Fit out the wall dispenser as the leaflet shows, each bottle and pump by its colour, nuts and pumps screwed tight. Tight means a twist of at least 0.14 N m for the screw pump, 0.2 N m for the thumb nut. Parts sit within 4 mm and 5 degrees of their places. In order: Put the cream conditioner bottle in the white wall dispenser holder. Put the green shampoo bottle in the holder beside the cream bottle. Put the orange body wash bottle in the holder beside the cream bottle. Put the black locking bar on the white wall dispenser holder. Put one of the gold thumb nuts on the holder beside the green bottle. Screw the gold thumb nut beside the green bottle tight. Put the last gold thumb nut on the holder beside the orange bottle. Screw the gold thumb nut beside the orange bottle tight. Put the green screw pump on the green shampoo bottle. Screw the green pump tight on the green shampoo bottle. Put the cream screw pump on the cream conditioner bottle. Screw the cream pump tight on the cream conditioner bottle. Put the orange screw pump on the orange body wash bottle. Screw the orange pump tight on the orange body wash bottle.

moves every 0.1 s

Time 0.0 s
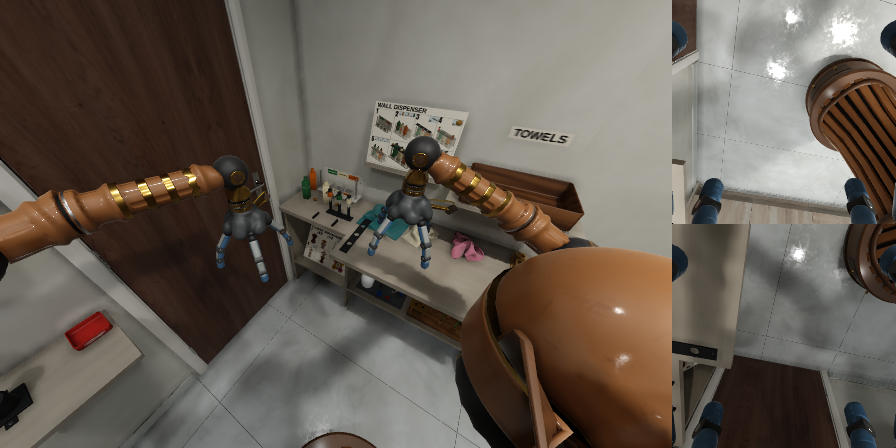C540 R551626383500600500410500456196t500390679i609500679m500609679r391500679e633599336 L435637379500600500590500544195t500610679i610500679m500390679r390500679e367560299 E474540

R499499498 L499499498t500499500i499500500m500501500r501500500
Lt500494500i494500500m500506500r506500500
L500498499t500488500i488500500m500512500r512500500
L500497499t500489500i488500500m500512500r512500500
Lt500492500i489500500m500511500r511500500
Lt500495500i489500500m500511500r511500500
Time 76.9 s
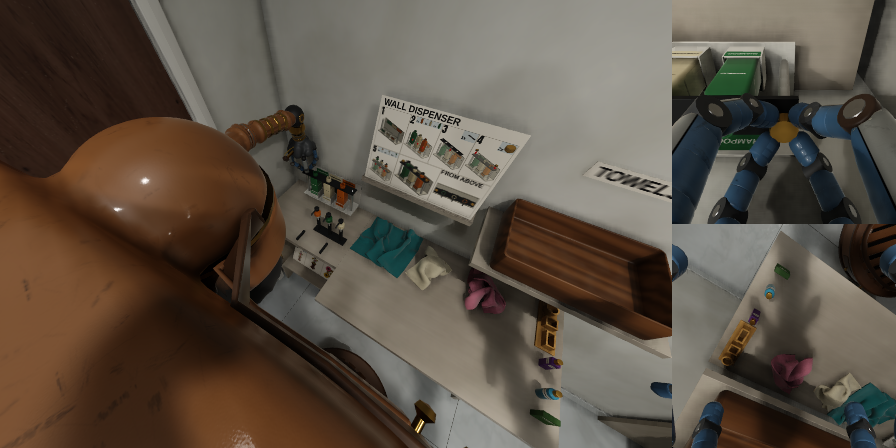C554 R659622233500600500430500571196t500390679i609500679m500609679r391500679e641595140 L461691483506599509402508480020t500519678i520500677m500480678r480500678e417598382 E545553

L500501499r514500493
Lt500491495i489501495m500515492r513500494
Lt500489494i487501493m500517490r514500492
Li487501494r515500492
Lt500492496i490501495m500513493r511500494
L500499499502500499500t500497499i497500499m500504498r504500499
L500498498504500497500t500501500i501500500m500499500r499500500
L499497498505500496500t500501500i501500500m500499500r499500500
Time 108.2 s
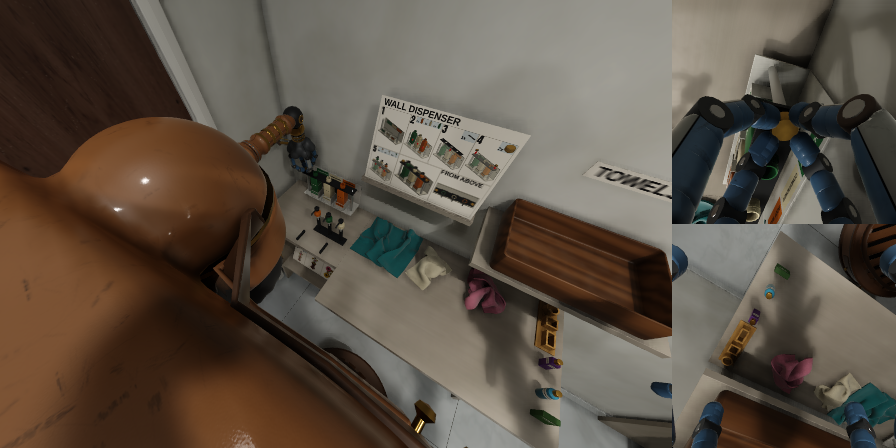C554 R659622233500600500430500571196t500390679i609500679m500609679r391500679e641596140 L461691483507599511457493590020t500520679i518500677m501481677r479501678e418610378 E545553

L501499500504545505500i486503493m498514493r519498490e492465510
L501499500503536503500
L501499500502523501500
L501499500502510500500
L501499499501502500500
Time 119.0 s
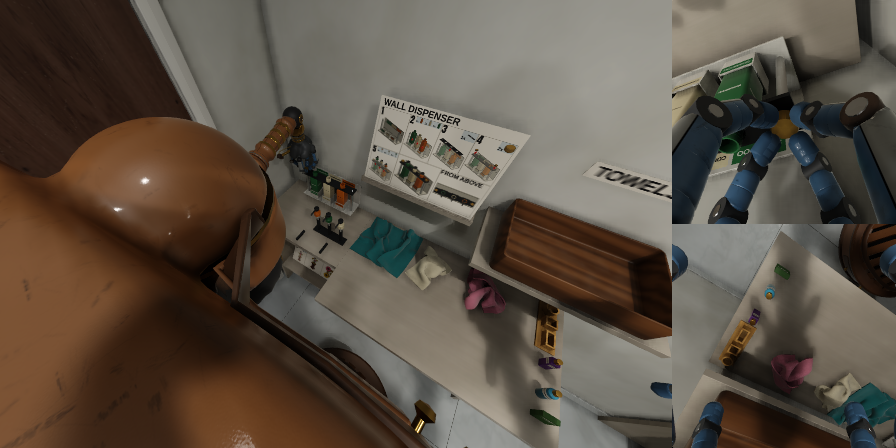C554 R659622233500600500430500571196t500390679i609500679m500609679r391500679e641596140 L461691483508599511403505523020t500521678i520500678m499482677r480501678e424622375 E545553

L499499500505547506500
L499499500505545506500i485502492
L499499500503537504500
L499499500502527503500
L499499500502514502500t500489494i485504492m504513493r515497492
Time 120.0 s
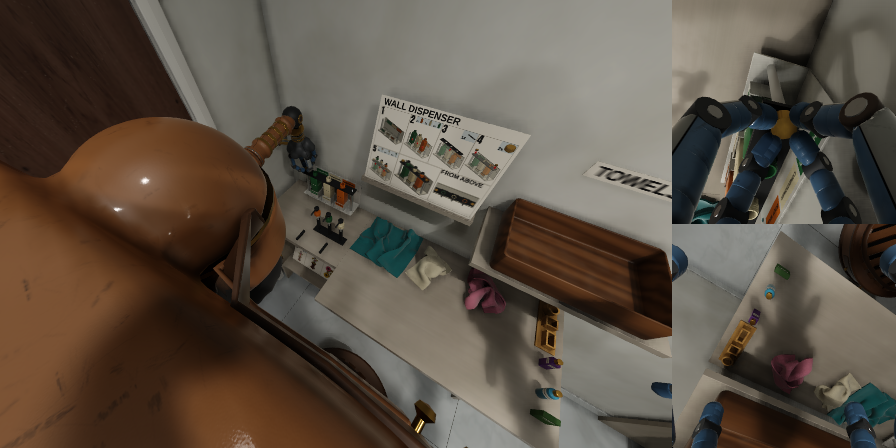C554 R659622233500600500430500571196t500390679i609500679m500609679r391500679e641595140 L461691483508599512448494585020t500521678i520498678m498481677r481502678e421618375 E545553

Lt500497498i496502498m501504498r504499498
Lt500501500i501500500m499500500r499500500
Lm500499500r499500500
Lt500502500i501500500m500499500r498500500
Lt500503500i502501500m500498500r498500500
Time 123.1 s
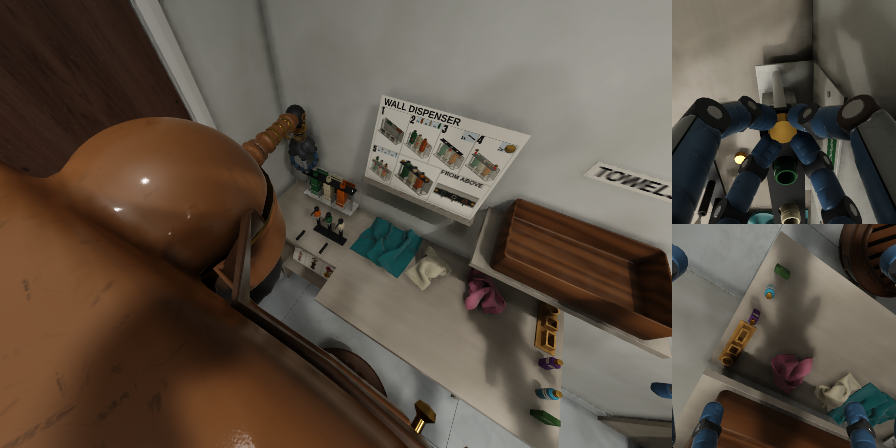C554 R659622233500600500430500571196t500390679i609500679m500609679r391500679e641596140 L461692483504600506487495599019t500518678i519497678m497480678r481503678e425613380 E545553

L500497499501509500500m507522487r523493486
L500497498501507500500i478507487
L499497498501507501500
L499498499500507501500
L500498499500507500500i478508487m508522487r523492486
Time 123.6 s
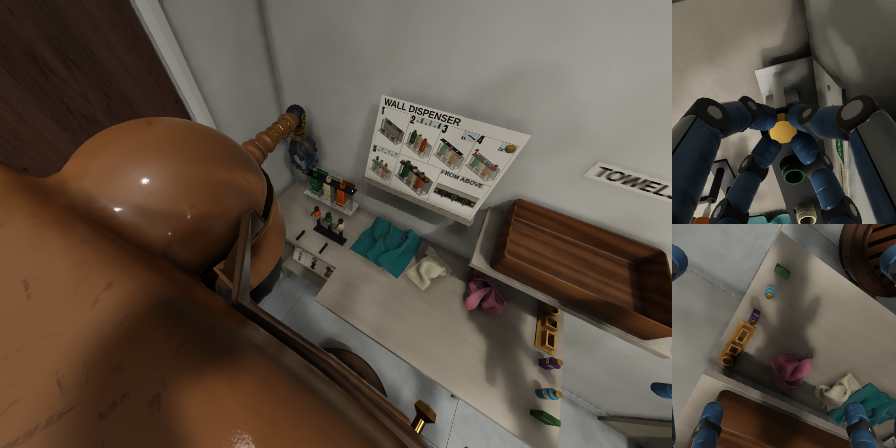C554 R659622233500600500430500571196t500390679i609500679m500609679r391500679e641595140 L461692483504600506501494600019t500518678i519497678m497480678r481503678e425612380 E545553

L500497498501506500500
L500497498501505500500t499486491i478509487m509523486r523491486
L499498499500505500500
L499498499500504500500
L500497498501503501500t499486492i479510487m510522487r523490486
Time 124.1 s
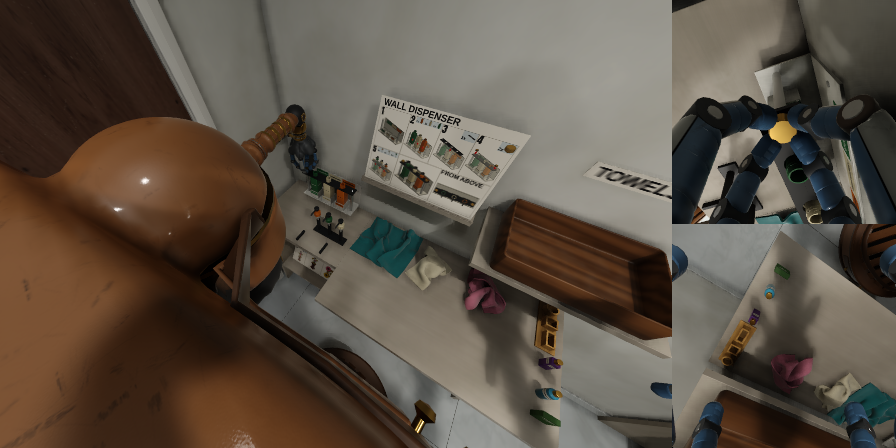C554 R659622233500600500430500571196t500390679i609500679m500609679r391500679e641596140 L461692483505600506510494599019t500518678i519498678m497480678r481502678e425612380 E545553

L500497498501503501500
L499498499500503500500
hold
hold
L499497498503501498500t499489494i483504491m507517490r517493490
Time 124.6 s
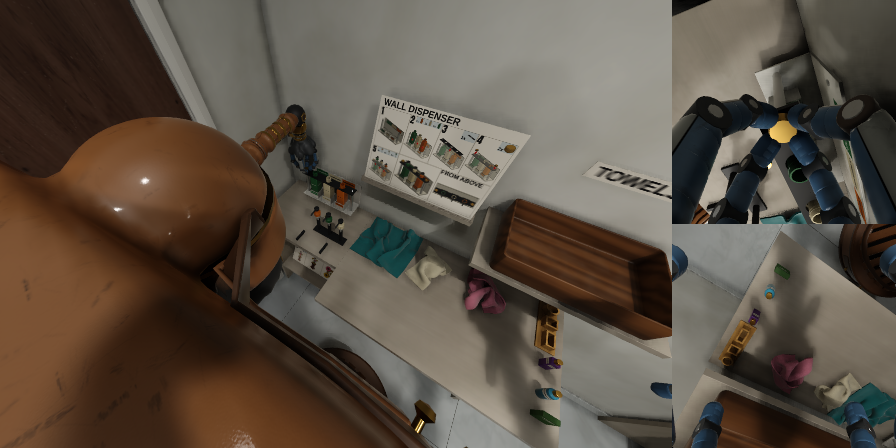C554 R659622233500600500430500571196t500390679i609500679m500609679r391500679e641596140 L461692483504600506512494599019t500519678i520499678m498480678r481501678e425612380 E545553

L499495498506501497500t500496498i494502497m503506497r506497497
L498494498507501496500t500501500i501500500m500499500r499500500
L498494497506500496500i501500500m500499500e485506490
L499495497503493496500t500502499i501501499m500499499r499500499e492503494
L500497498500484496500t500503499i502500499m500499499r499500499
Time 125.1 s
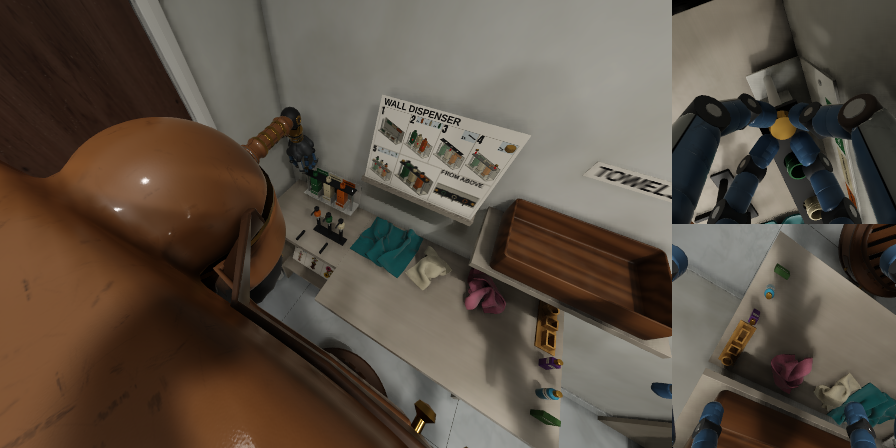C554 R659622233500600500430500571196t500390679i609500679m500609679r391500679e641596140 L461690483510598515507484598023t500520678i521499678m498478678r479501678e417616374 E545553

L501499499498474496500t500505500i504500500m500496500r496500500
L501500499496467495500t500504501i504500501m501497501r495500501
L500499499497471495500t500504501i504501501m501497501
L499500499498479497500m502498501r497499501
L499500499496487500500t500502501
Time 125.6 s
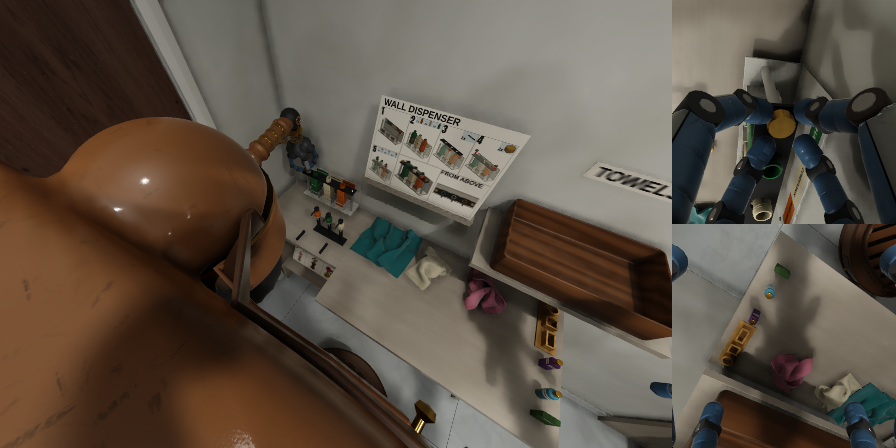C554 R659623233500600500430500571196t500390679i609500679m500609679r391500679e641596140 L461690483510598516458490590032t500526678i526500678m499474678r474501679e419620373 E545553

L500500499495492502500
L501501500495494503500
L501502500495495503500i501500500
L501500499497497502500
hold
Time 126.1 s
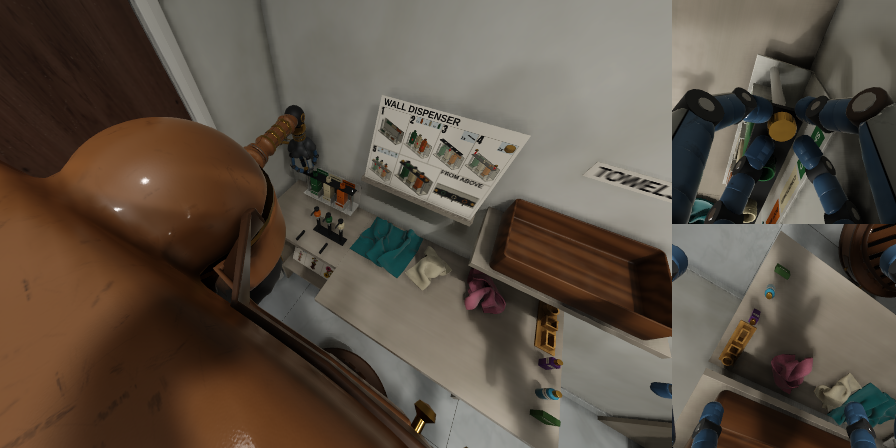C554 R659623233500600500430500571196t500390679i609500679m500609679r391500679e641596140 L461692483505600508448496585034t500527679i527500679m500473679r474500679e425616378 E545553

hold
hold
L500499499499500500500t500497500i498500500m500503500r503500500
L501499499498500501500t500491500i492500500m500508500r505500500
Lt500495500i490500500m500505500r505500500
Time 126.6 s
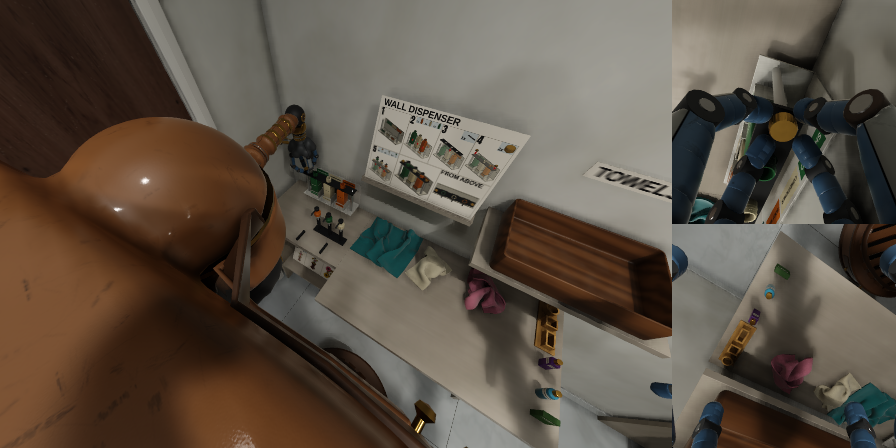C554 R659622233500600500430500571196t500390679i609500679m500609679r391500679e641596140 L461691483504600506448497585028t500524679i525500679m500476679r476500679e426615379 E545553

L499499499500501500500t500494500i495500500m500506500r505500500
L499499499501507500500t500499500i500500499m500501500r505500500
L500499499501513501500t500497498i494501497m501506497r504500498
L499499499501515501500t500492495i486501493m501513492r511500493
L499499499500514501500t500487493i480501490m501519489r516499490
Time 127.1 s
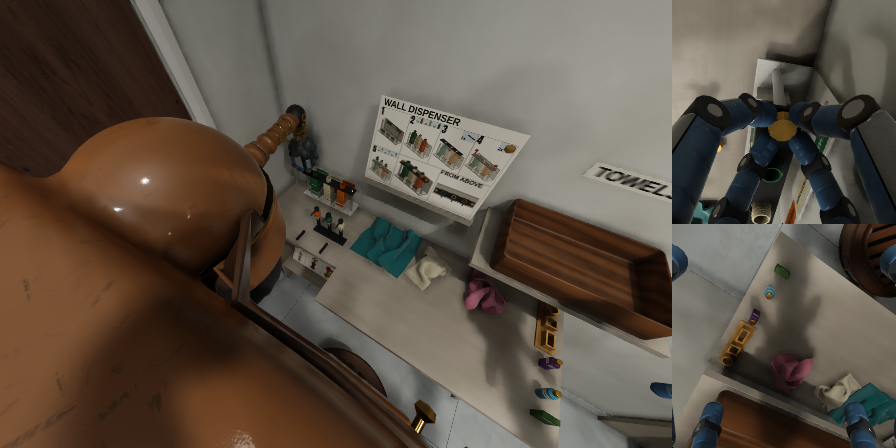C554 R659622233500600500430500571196t500390679i609500679m500609679r391500679e641596140 L461692483504600506462496592021t500520679i521499679m499479679r480501678e426615379 E545553

L500499499500512501500m502518490e500493502
L500498499501511500500t500487493i480503490m504520489r518498490
L500498499501511500500t500486492i478504488m505522487r520497488
L500498499501510500500t500484491i476505486m506525485r523496486
L500498499501508501500i477506486m507524485r523495486
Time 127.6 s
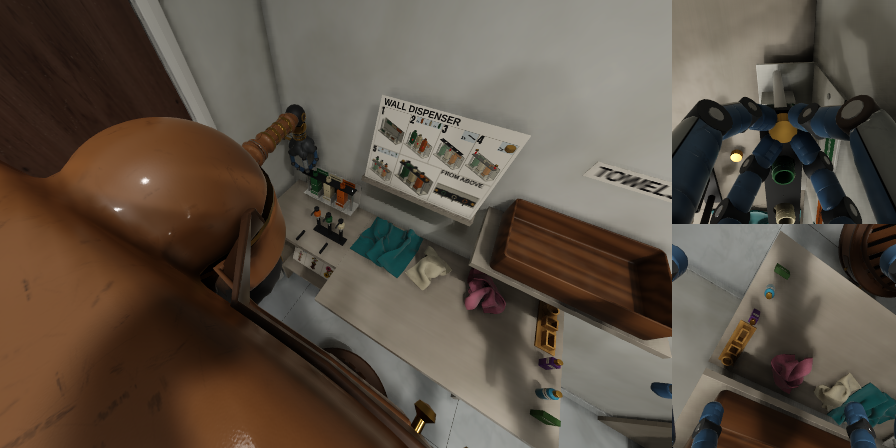C554 R659622233500600500430500571196t500390679i609500679m500609679r391500679e641595140 L461692483504600506482495598019t500519678i519496678m496480678r480503678e425613379 E545553

L500498499501507501500i477507486m508524485r523494486
L500498499500507500500i477508486m509524485r523493486
L500498499500506500500
L500498499501505500500i476510486m511524486r522491487
L500498498501505500500
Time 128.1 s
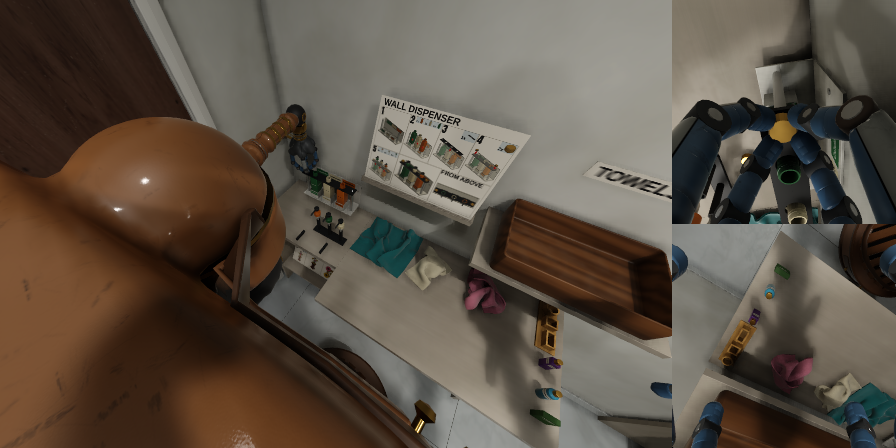C554 R659622233500600500430500571196t500390679i609500679m500609679r391500679e641595140 L461692483504600506493494600019t500518678i519495678m495480678r481503678e425613379 E545553

L499498498500505500500i476512486m512524486r522490487
L499498499500504500500
Li476513485m513524485r522488486
L500498498501503500500
hold
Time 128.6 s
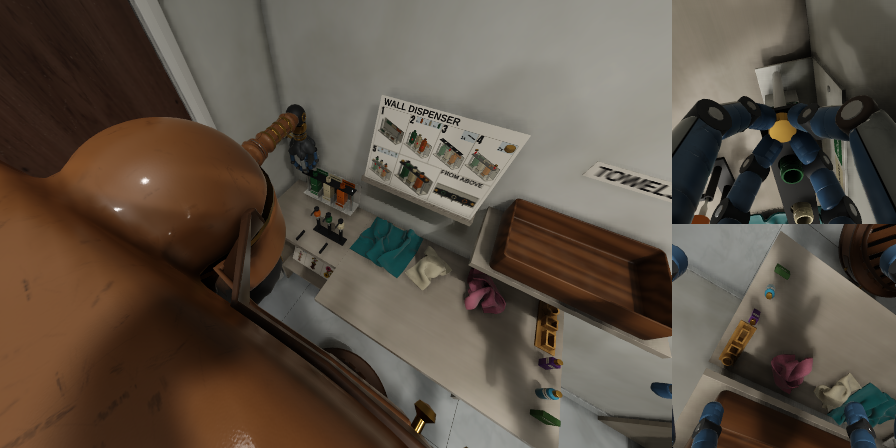C554 R659622233500600500430500571196t500390679i609500679m500609679r391500679e641595140 L461691483504600506498494600019t500519678i520497679m496480678r481503678e425612379 E545553

L499498499t499484491i475513485m513524485r521487487
hold
Lt499484491i475514484m514524485r521486487
L499498498t499489494i481503489m506520489r516496491
L498497497501501499500t500497499i496496499m503507497r504499498
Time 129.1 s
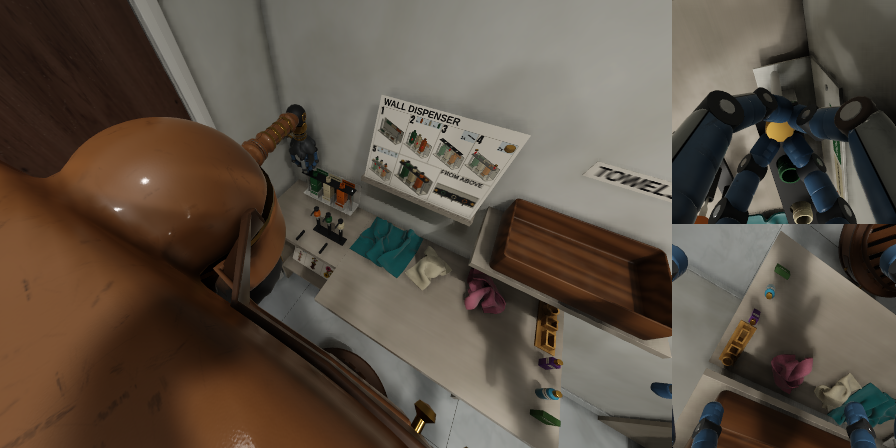C554 R659622233500600500430500571196t500390679i609500679m500609679r391500679e641595140 L461691483504600506499494600018t500517678i516513676m498479679r483495677e425612379 E545553

L497496497503501498500t500502500i504488503m498500500r497504501
L497495497504500497500t500502500i505488502m499499500r497504501
L498494497504500498500t500502499i505490501m500499499r498504500
L499496498503500499500t500502499i503496499m501499499r498504499
Lt500506500i506498500m501495499r495502499
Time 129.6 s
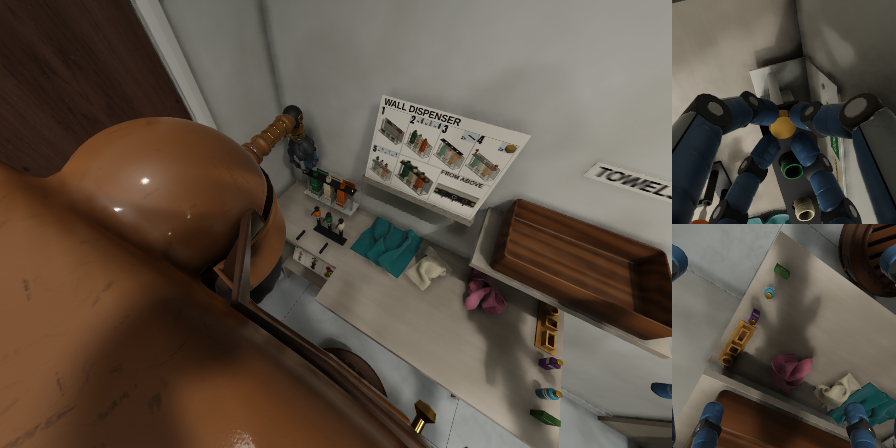C554 R659622233500600500430500571196t500390679i609500679m500609679r391500679e641596140 L461690483507599512499488599024t500521678i522501679m496477678r479501678e420615376 E545553

Lm502495500r495500500
Lt500504501m503497501r496499501
hold
Lr499499501
L499498498501500499500t500501500m501500500
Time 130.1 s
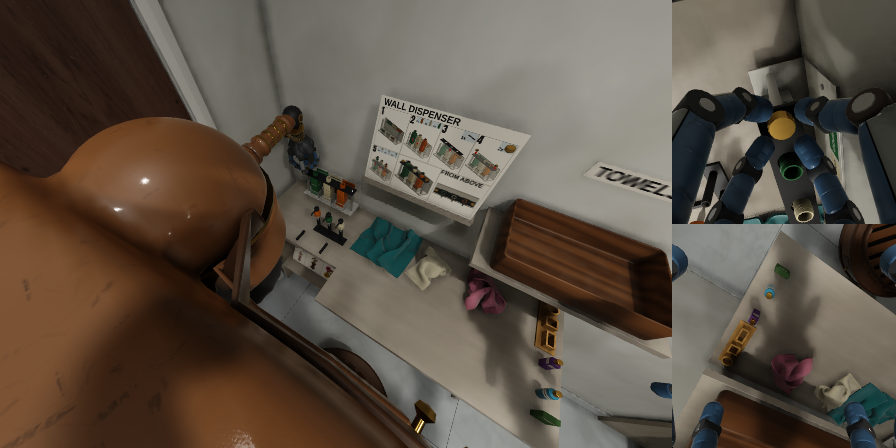C554 R659622233500600500430500571196t500390679i609500679m500609679r391500679e641595140 L461690483507599512499488599034t500527679i527500679m499473679r474501679e420615376 E545553

Lr499499500
L500499498502500499500
L501499498503500498500
L500499498502497498500
L499498499500491498500
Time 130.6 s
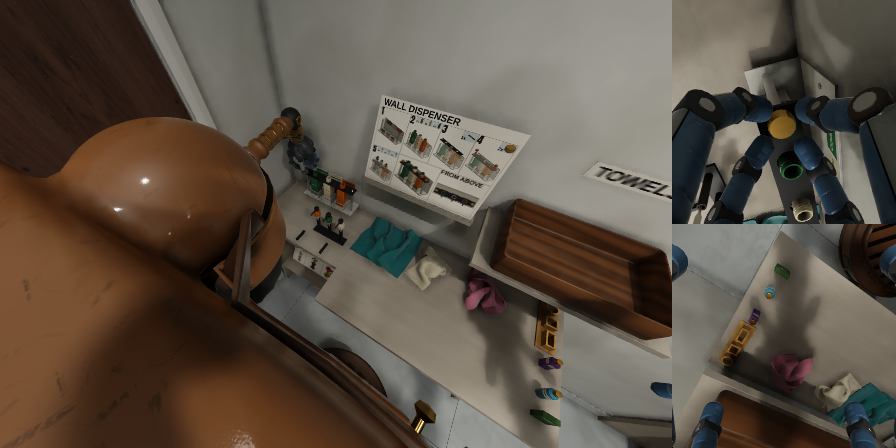C554 R659622233500600500430500571196t500390679i609500679m500609679r391500679e641595140 L461690483510598515496485599035t500527679i527500679m500473679r473500679e418617374 E545553

L499499499499484497500
L500499499498477496500
L500499498497476496500
L500499498498480497500
L499499499498486499500
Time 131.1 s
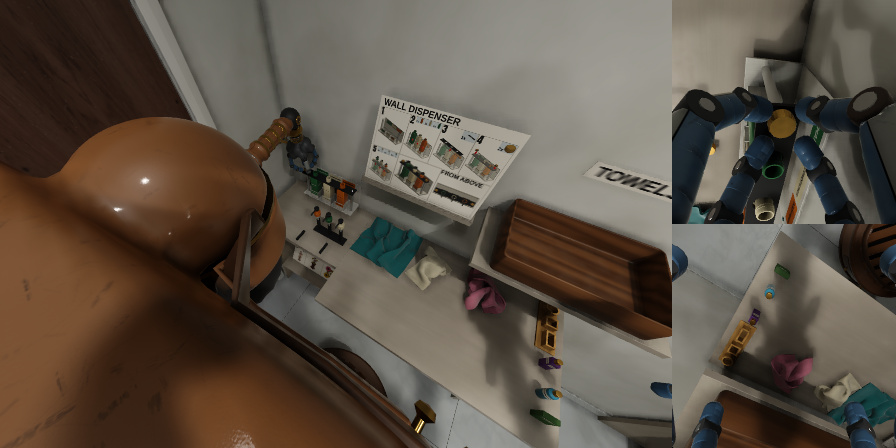C554 R659622233500600500430500571196t500390679i609500679m500609679r391500679e641596140 L461690483510598516459490591035t500527679i527500679m500473679r473500679e419620373 E545553

L500500500496491501500
L501502500494494503500
L501502500494495503500
L501500500496496502500
hold
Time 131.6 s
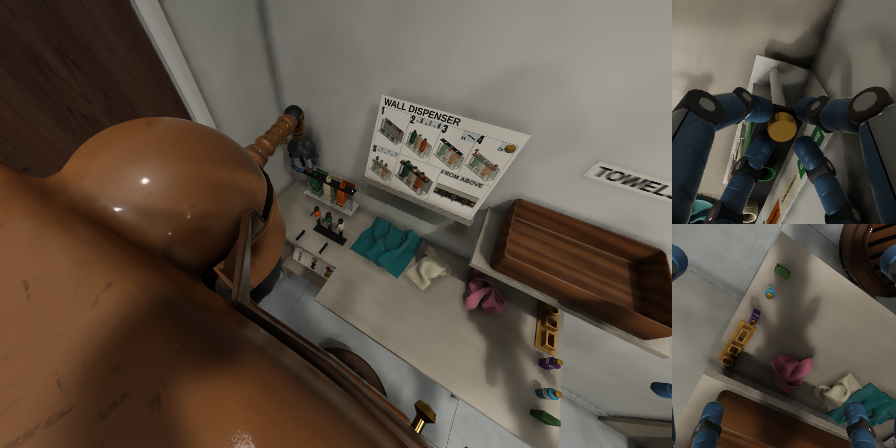C554 R659622233500600500430500571196t500390679i609500679m500609679r391500679e641595140 L461691483506600508448496585035t500527679i527500679m500473679r473499678e425617378 E545553

L500499498
Lr499501501
hold
L500499499499500501500t500495500i494500500m500505500r505500500
Lt500489500i490500500r511500500
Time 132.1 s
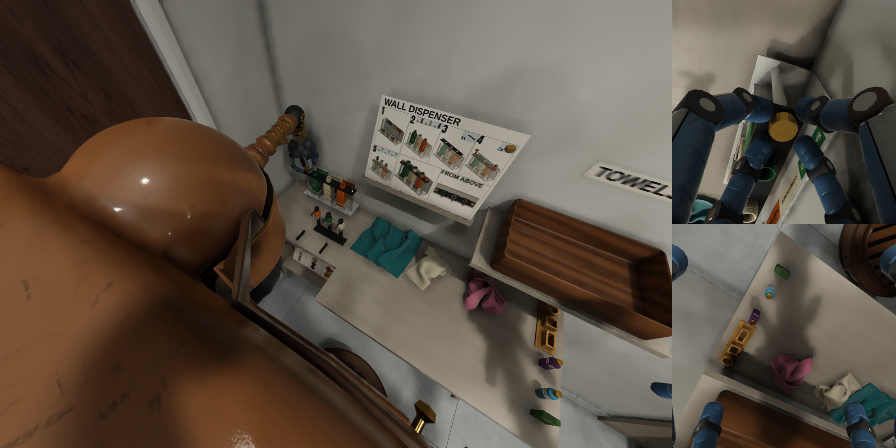C554 R659622233500600500430500571196t500390679i609500679m500609679r391500679e641596140 L461691483505600507448496585033t500526679i526500679m500474679r473500679e426616378 E545553

L500498499499500501500t500493500i495500500m500506500r506500500
Lt500495500i499500500m500506500r506500500
L500499499500504500500t500501499m500503499r501500499e501495503
L499499499501510500500t500493496i488500494m500509494r511500494
L499499499501514501500t500486492i478500488m500518489r519500489
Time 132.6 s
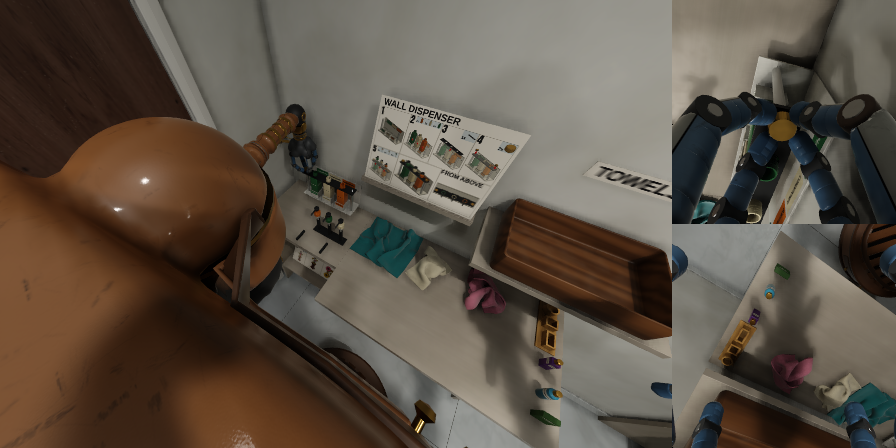C554 R659622233500600500430500571196t500390679i609500679m500609679r391500679e641595140 L461691483504600506454496589022t500520679i522500679m500479679r480500679e426614379 E545553

L499499499501514501500t500482490i472501484m500525485r526500485
L500498499501513501500i474501485m501524486
L500498498500512501500t500484491i475503485m503524486r525499485
L500498498500511500500r525497485
L500498499501510500500i476505486m505523486
